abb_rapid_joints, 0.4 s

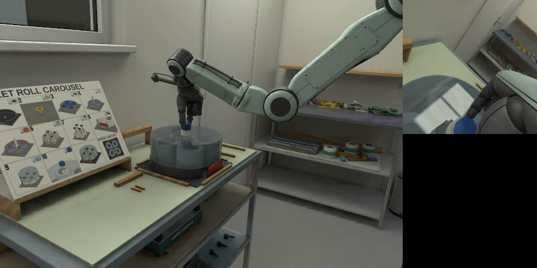R joints -18 37 78 -40 -111 77, 701 73 1059, 0 0 -100, 27 -96 0, 23, tips 20 27 148, 20 86 149, 8 53 79, -14 51 70. Torso joints 773. Base. Camera 23 988 1342, 53 -80 -27, -82 -56 5
MoveAbsJ [-18.2,36.5,77.7,-40.2,-110.7,76.6], vmax, fine, tool0;
g_MoveTo 23.3;
Set_thumb [20.4,26.9,148.4];
Set_index [20.3,85.6,149.4];
Set_middle [8.1,53.0,78.8];
Set_ring [-14.1,50.6,69.7];
Set_torso [772.8];
Set_base [0.0,0.0,0.0];

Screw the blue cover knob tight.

MoveAbsJ [-15.6,28.5,92.0,-31.8,-98.8,49.5], vmax, fine, tool0;
g_MoveTo 24.8;
Set_thumb [19.4,25.8,148.4];
Set_index [19.8,86.0,149.5];
Set_middle [8.1,53.2,85.7];
Set_ring [-13.5,48.8,78.6];
Set_base [-0.1,0.0,0.0];
